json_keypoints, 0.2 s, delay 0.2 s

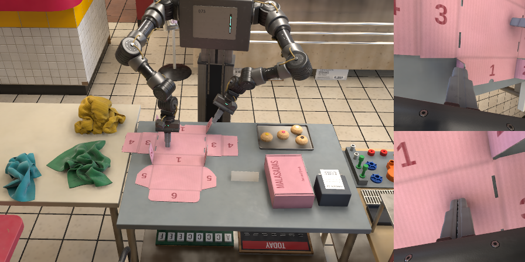R 564 -169 797, 27 1 -96, 8 -100 1, 0. L 424 42 857, 30 -48 -83, -9 -88 47, 0. Camera 2071 164 2092, -78 -10 -62, -13 99 0
{"right": {"points": [532.1, -169.9, 912.4, 563.7, -158.9, 796.8, 565.2, -178.8, 797.0]}, "left": {"points": [388.0, 98.8, 956.5, 423.0, 32.8, 862.1, 424.9, 50.3, 852.7]}}

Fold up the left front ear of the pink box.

{"right": {"points": [533.1, -171.4, 901.7, 563.3, -156.8, 785.8, 565.2, -181.7, 785.8]}, "left": {"points": [396.3, 21.8, 913.7, 430.8, -44.2, 819.1, 432.7, -26.6, 809.6]}}
